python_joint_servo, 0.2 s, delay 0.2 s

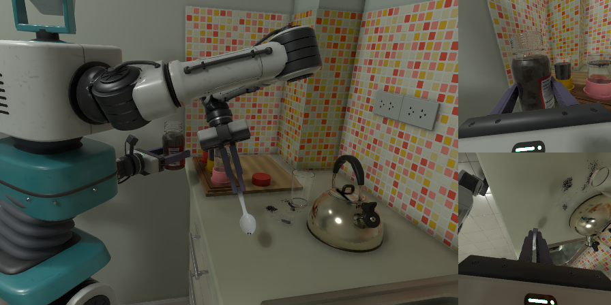R joints 119 53 -128 127 -82 101 37, 296 -352 112, -24 -48 -84, 53 -79 30, 9. L joints 15 17 -70 111 115 64 80, 482 -14 93, 99 -17 0, -17 -99 0, 76. Torso joints 388. Base. Camera -332 -654 437, 84 45 -32, 48 -87 5
right.servo_j([2.083, 0.921, -2.242, 2.214, -1.431, 1.759, 0.651])
right.gripper.move(0.009)
left.servo_j([0.268, 0.295, -1.230, 1.937, 2.006, 1.125, 1.391])
left.gripper.move(0.076)
torso.move(0.388)
base.move(0.000, 0.000, 0.000)

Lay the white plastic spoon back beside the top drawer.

right.servo_j([1.900, 0.954, -2.345, 2.107, -1.487, 1.731, 0.309])
right.gripper.move(0.000)
left.servo_j([0.268, 0.295, -1.228, 1.944, 2.009, 1.127, 1.382])
left.gripper.move(0.066)
torso.move(0.386)
